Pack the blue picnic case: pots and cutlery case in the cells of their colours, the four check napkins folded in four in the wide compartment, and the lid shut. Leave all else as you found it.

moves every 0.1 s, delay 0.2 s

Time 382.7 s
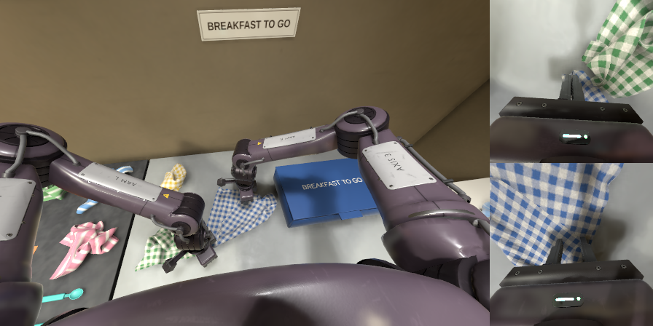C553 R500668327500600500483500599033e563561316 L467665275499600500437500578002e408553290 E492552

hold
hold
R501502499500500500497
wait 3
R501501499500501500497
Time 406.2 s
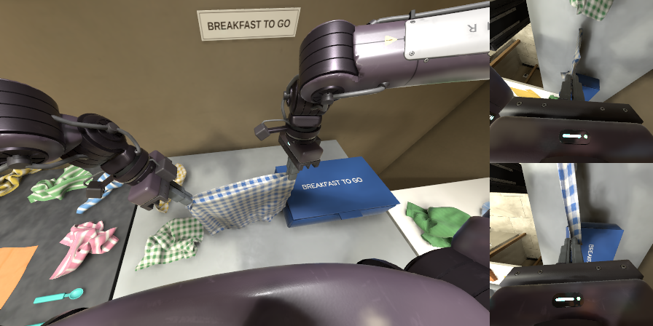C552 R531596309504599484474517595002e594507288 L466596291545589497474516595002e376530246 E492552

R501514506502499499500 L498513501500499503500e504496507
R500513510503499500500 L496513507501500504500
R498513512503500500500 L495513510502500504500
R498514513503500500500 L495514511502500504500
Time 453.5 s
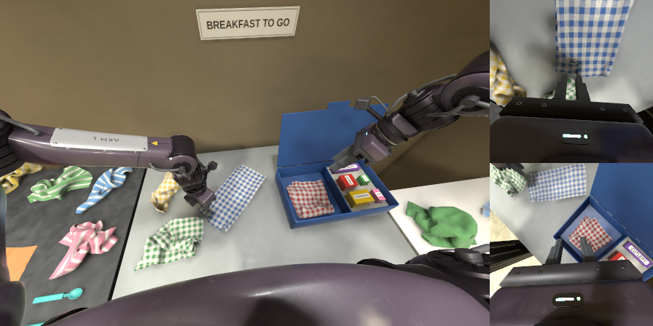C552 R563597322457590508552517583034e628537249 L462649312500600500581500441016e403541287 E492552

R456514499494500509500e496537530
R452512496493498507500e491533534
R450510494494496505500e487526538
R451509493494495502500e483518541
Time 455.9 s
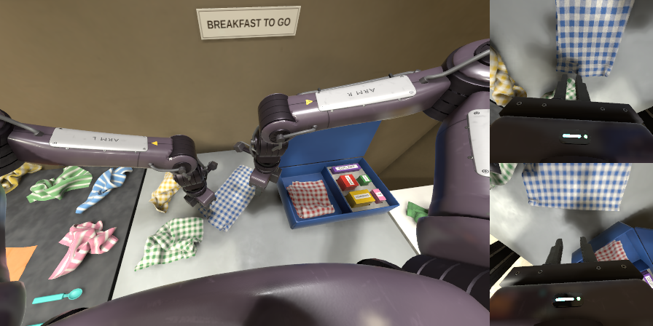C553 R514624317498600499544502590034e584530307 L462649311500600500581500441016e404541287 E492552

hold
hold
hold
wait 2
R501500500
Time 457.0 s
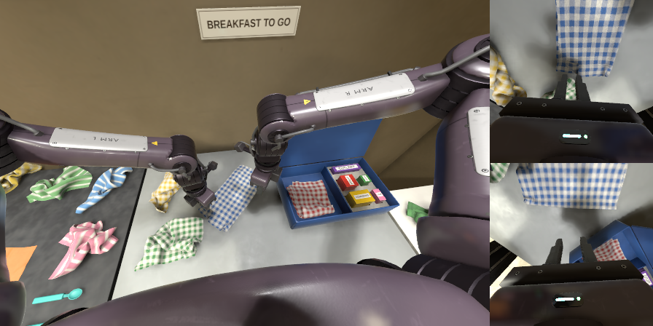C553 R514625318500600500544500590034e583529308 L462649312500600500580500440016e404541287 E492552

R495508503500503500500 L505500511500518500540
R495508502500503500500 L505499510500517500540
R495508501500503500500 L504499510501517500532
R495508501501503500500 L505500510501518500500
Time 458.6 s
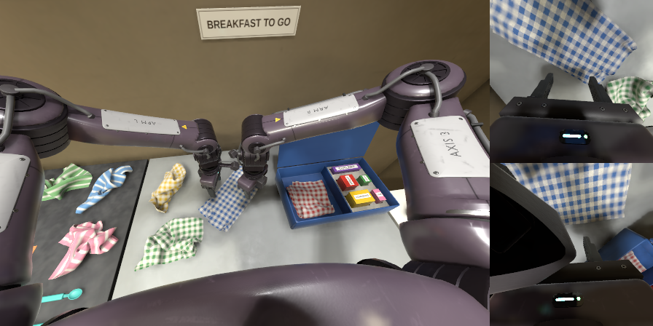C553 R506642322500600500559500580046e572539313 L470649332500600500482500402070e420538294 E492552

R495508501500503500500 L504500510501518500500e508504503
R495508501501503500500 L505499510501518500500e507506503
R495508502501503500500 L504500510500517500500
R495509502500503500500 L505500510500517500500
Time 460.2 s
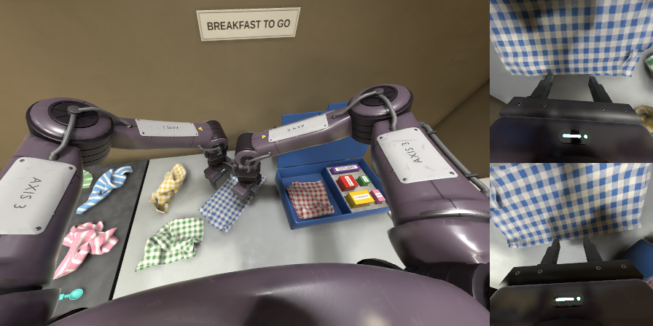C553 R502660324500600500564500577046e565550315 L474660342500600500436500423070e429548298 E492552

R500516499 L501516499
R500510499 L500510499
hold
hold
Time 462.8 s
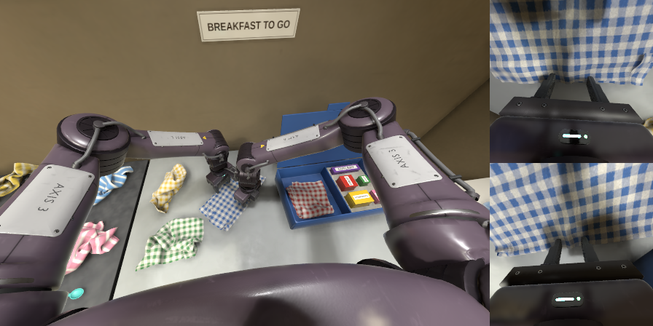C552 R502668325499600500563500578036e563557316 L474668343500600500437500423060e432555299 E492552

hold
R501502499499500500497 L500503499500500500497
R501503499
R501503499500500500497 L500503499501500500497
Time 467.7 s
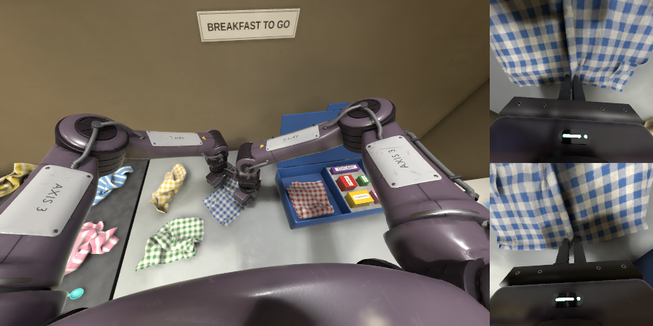C552 R502668325500600501563500578008e563557316 L474668343501600501437501422003e431555299 E492552

hold
L499503499500500500507
hold
hold
R501503499499500500490 L499503499500500501490
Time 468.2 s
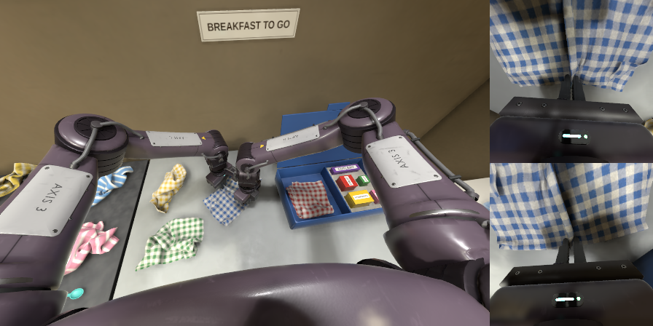C552 R502668325500600501563500578008e563557316 L474668343501600501437501422004e431555299 E492552

hold
L499503498500500500500
hold
R501503498
hold
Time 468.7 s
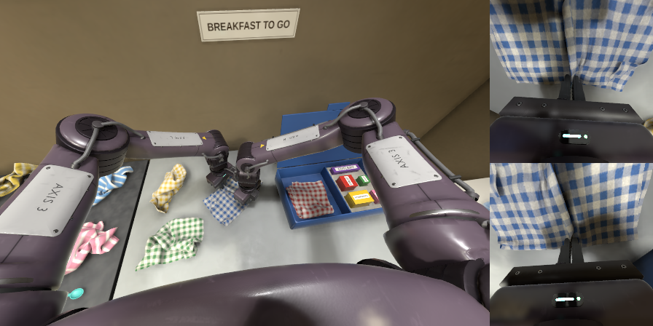C552 R502668325499600500563501578003e563557316 L474668343500600501437501422003e431555299 E492552

L499503499
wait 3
R501496498 L499496498
R502488498500500499500 L499488498
R501482499 L499482499499501500500
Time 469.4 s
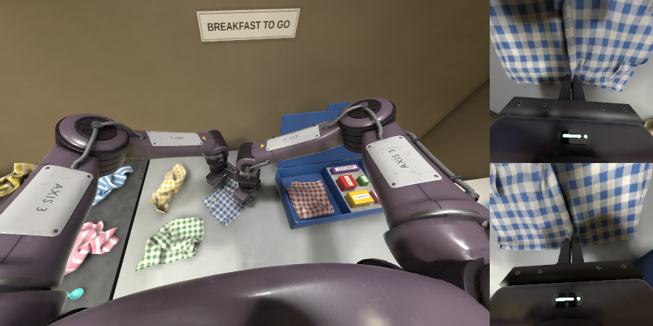C552 R502668325499600500563500578003e563557316 L474668343500600501437501422003e431555299 E492552

R500480499 L499480498
R501479498 L499479498
R501479499 L499478499
R500478499 L500477499
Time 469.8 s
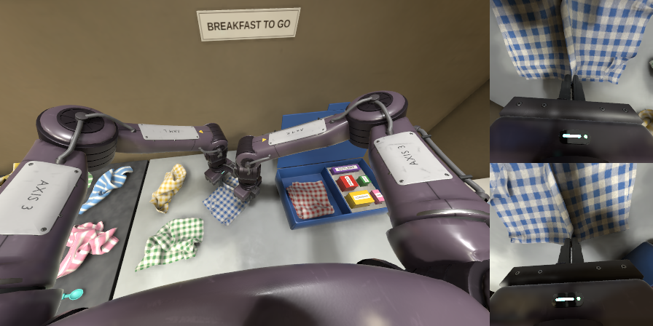C553 R503661324500600500563500578003e565553315 L474661342500600500436500423003e429551298 E492552

R500478499e501486499 L500477499
R500478499e501485499 L500478499e501487499
R500479499 L499479499
R500487499 L499487499
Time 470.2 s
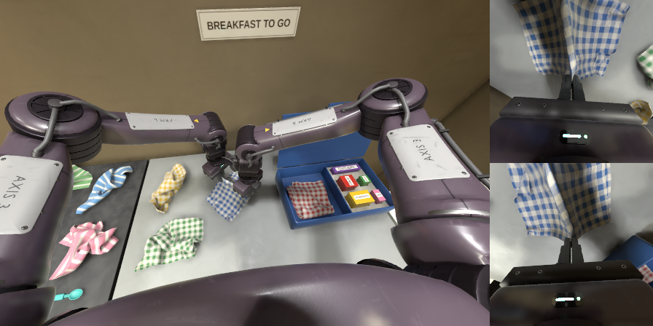C553 R503650324500600500563500578003e567547315 L474650342501600500437500423003e427544297 E492552

hold
hold
R500500499
hold
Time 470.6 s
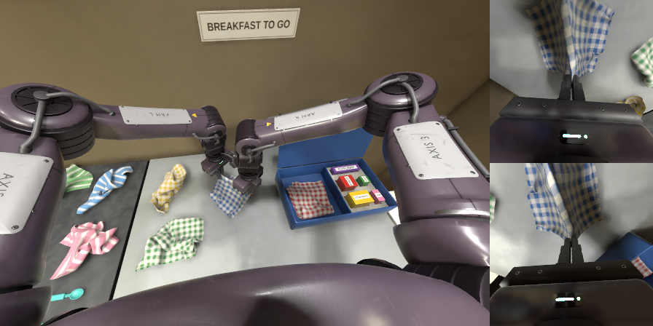C553 R503646325500600500563500578003e568544315 L474646343500600499437500423003e426541297 E492552

hold
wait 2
R500488499500499500500 L499489499500498501500
R500477499500498500500 L500477500500497501500
R500473498500497500500 L500473499500497500500
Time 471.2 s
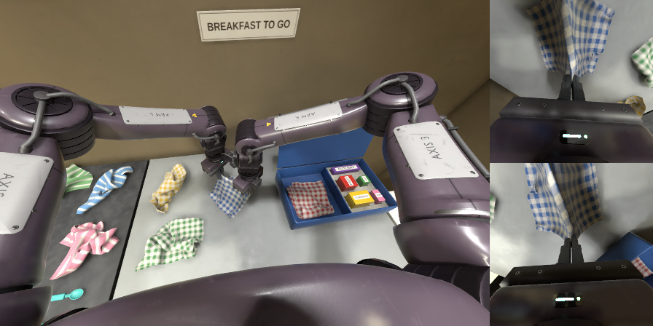C553 R503646324500600500563500578003e568544315 L474647342500600500437500423003e426541296 E492552

R500474498499497500500 L500474498500497500500
R500474499500497499500e500484497 L500474499500497500500
R500475499500497499500e498479496 L500474500500497500500
R499475499500497500500e498478495 L500475498500497500500
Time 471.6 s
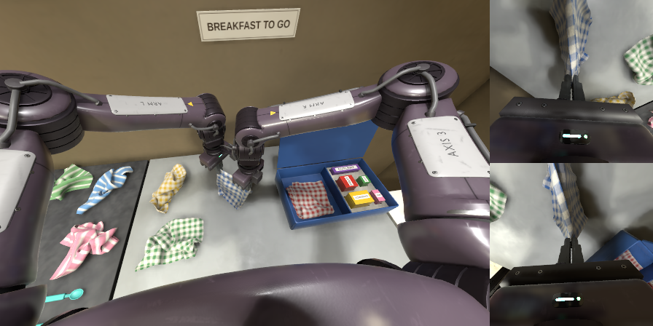C553 R502636324500600500560500580003e570539314 L474636343500600500440500420003e425536295 E492552

R500475499500497500500e500480494 L499475497500497500500
R502476500500493500500e501484494 L498476494500493500500
R502478501500488500500e502486495 L498477491500488500500
R502479502500487500500e500482494 L497478489500487500500e496485493
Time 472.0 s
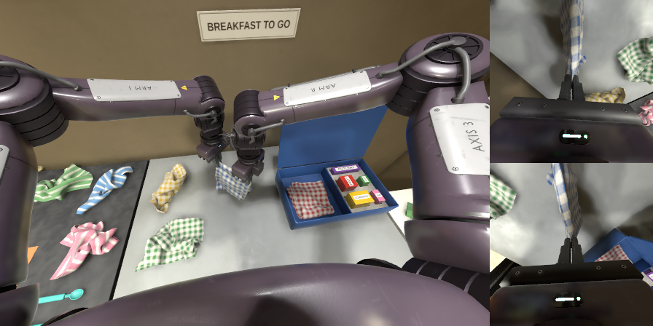C553 R503624324500600500556500583003e571529311 L474625342500600500444500417003e424530293 E492552

R503479502500487500500e499479491 L496480488500487500500e497482492
R503480502500486500500e499482492 L496480488500486500500e496486493
R502482503500486500500e500487494 L497482488500486500500e497488493
R502485504500487500500 L498485488500487500500e498488493
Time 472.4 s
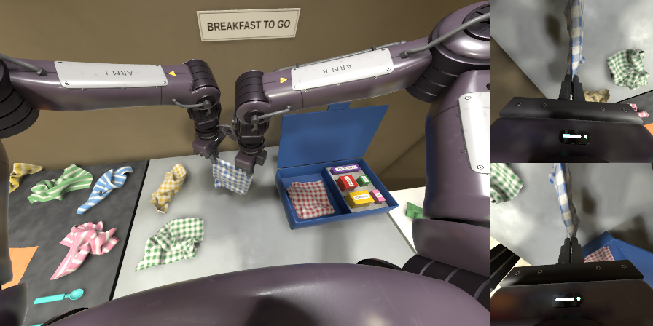C553 R504615326500600500539500592003e572521307 L473615338500600500461500408003e420523289 E492552

R502488505500487500500 L498488489500487500500e498491494
R501490506500486500500 L499490489500486500500e499492495
R501491506500486500500 L499491489499486500500e500491495
R501491505500486500500 L499491489499486500500e499493496
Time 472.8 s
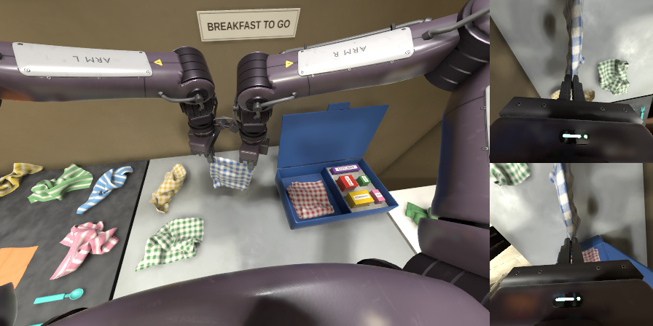C553 R505608328500600500519500598003e572516305 L472608334500600500481500402003e418518286 E492552

R501491505500486500500 L500491489500486500500e497497497
R501491506500486500500 L500491489500486500500e498494495
R501491506501487500500 L499492490500487500500e500491494
R501495502501492500500 L499494494500492500500e501494496
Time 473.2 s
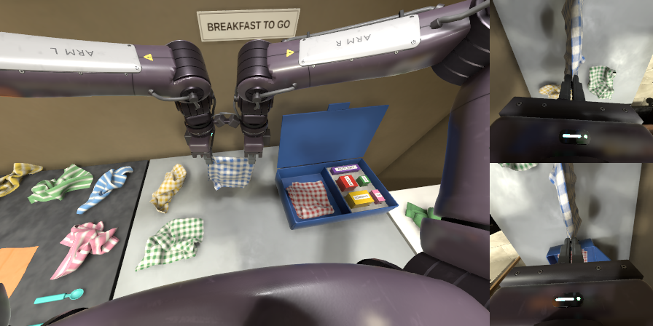C553 R505605331500600499497501600003e572513303 L472604330500600500503500400003e416514283 E492552

L500498497
hold
R501499500
hold
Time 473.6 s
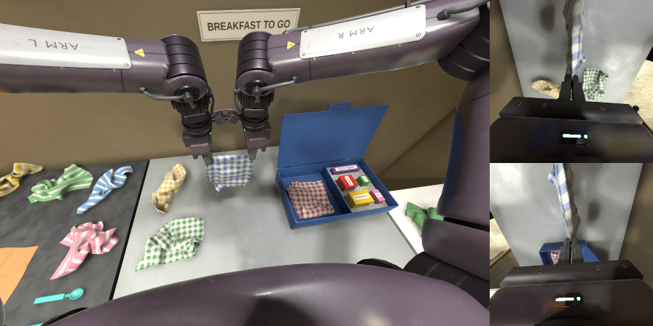C553 R505602333500600500484500599003e571511303 L471602327500600500516500401003e416511281 E492552

hold
hold
hold
hold
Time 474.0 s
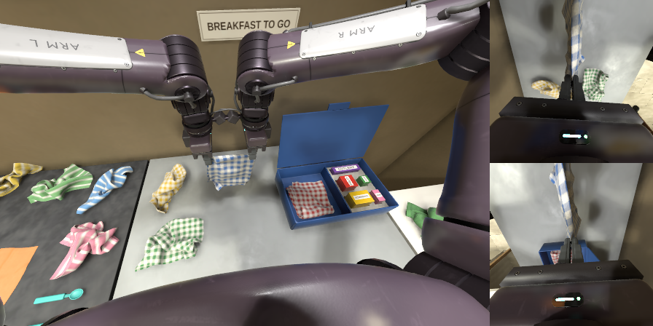C553 R505602333500600500485500599003e571511302 L472602327500600500515500401003e416511281 E492552

hold
hold
hold
hold
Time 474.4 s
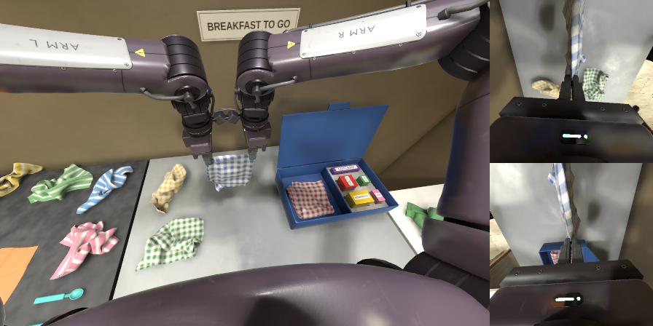C553 R505602333500600500485500599003e571511302 L471602327500600500515500401003e416511281 E492552

hold
hold
hold
hold
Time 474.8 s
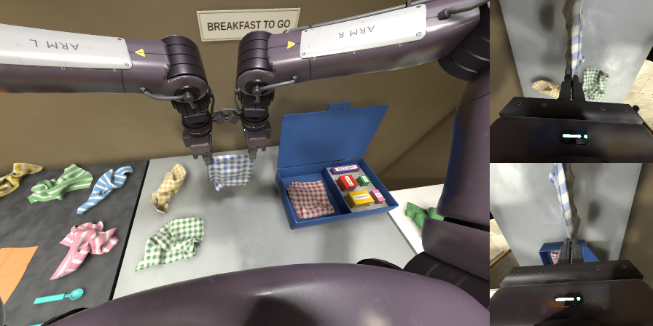C553 R505602333500600500485500599003e571511302 L471602327500600500515500401003e416511281 E492552

hold
B500495500
B500486500
B499476500
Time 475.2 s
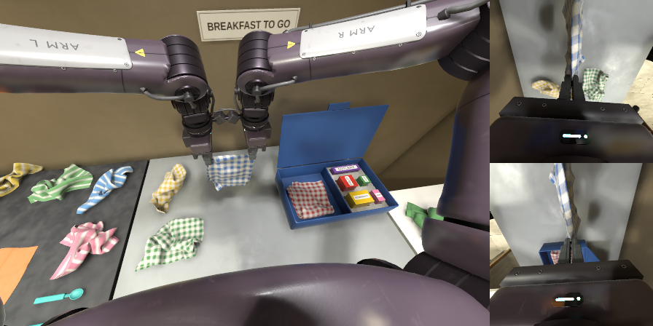C553 R505602333500600500485500599003e571511302 L472602327500600500515500401003e416511281 E492552

B499467500
R506500499 B499459500
B498453501
B498448501
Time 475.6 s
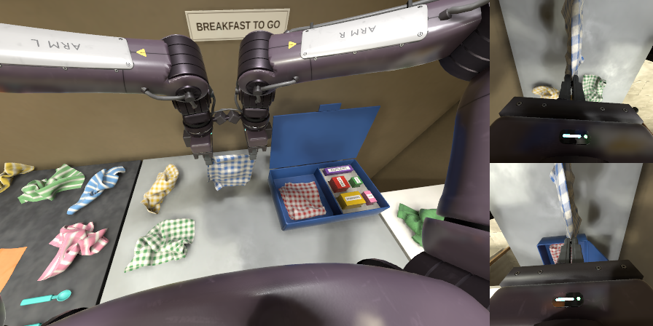C552 R506602333500600500485500599003e571511302 L472602327500600500515500401003e415511281 E492552

B498444501
B498441501
B498440500
B498441500
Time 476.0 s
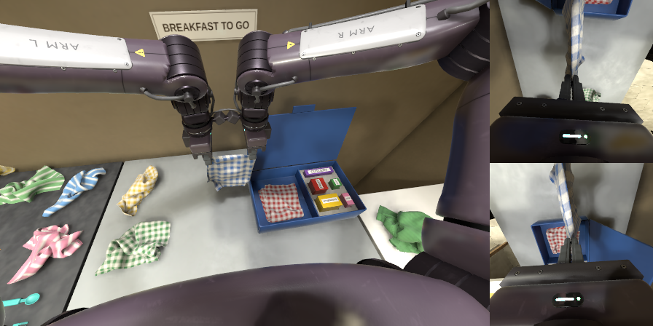C553 R505602333500600500485500599003e568511302 L472602327500600500515500401003e413511281 E492552

B498444500
B499447501
B499453501
B499459500
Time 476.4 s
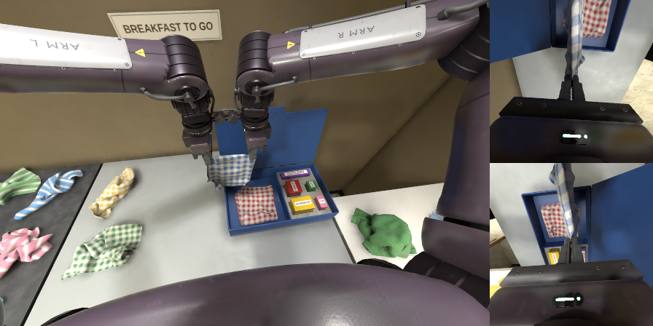C553 R505602333499600500485500599003e568511302 L471602327500600500515500401003e412511280 E492552

R497499499500500499500 B499467500
R498499498 B499476500
B499485500
hold
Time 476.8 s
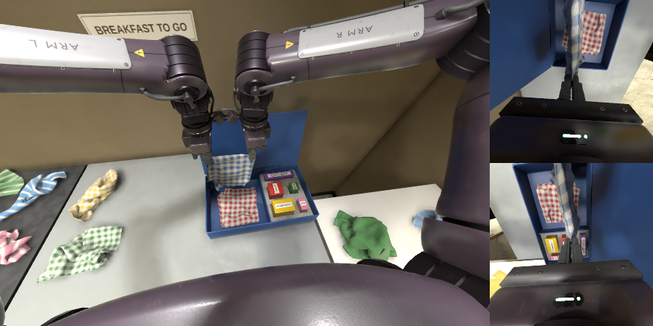C553 R504602333500600500485500599003e568511302 L471602327500600500515500401003e413511280 E492552

hold
hold
hold
hold
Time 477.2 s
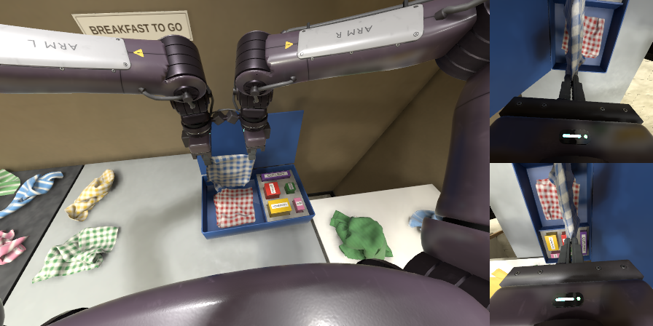C553 R505602333500600500485500599003e571511303 L471602327500600500515500401003e415511281 E492552

hold
hold
hold
hold
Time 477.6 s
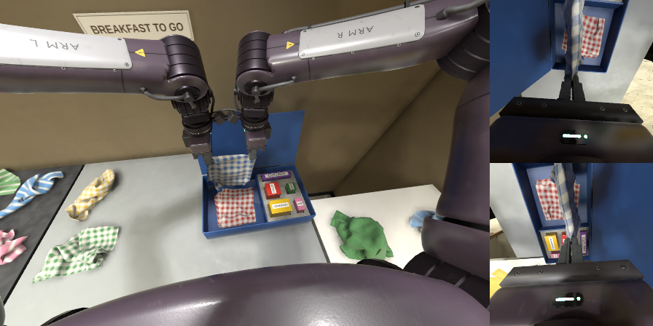C553 R505602333500600500485500599003e571511303 L471602327500600500515500401003e416511281 E492552

hold
hold
hold
hold
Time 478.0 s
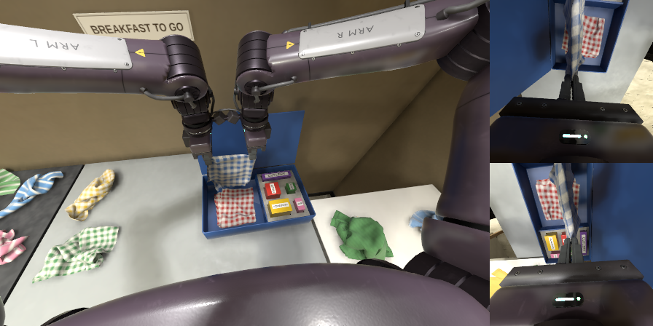C553 R505602333500600500485500599003e571511303 L472602327500600500515500401003e416511281 E492552

hold
R499505503502500500500 L499505503502500500500
R497511507504500500500 L497511506504500501500
R497514508505500501500 L496514508505499501500
R497514508505499501500 L496514508505499500500
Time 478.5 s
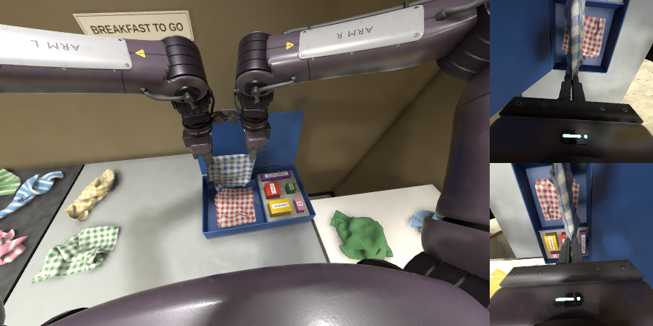C553 R505603334500600501485499599003e571512303 L471603328500600501515501401003e416512281 E492552

R497513507505499501500 L496513507504500500500
R497513507505500500500 L496513507505500501500
R498513507505500500500 L497513507505499501500
R498513507504499501500 L497513506504499501500
